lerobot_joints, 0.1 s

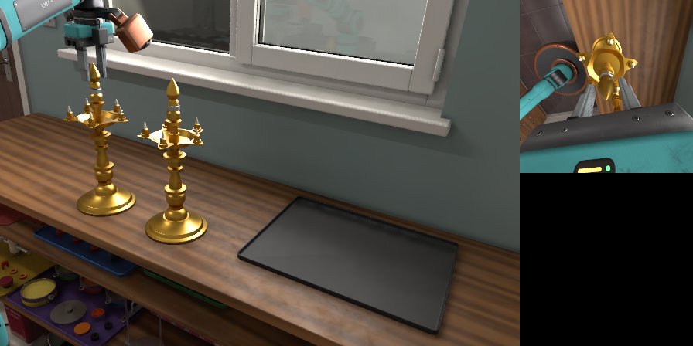R joints 4 -8 84 0 104 106, 545 -34 365, 0 0 -100, 94 -34 0, 43. Base. Camera -474 -572 622, 90 9 -42, 13 -99 6
{"j1.pos": 4.0, "j2.pos": -8.0, "j3.pos": 84.0, "j4.pos": 0.0, "j5.pos": 104.0, "j6.pos": 105.6, "grip.pos": 39, "forward.pos": 0.0, "left.pos": 0.0, "turn_left.pos": 0.0}

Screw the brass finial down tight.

{"j1.pos": 4.0, "j2.pos": -8.1, "j3.pos": 84.2, "j4.pos": -0.1, "j5.pos": 103.5, "j6.pos": 70.2, "grip.pos": 39, "forward.pos": 0.0, "left.pos": 0.1, "turn_left.pos": 0.0}
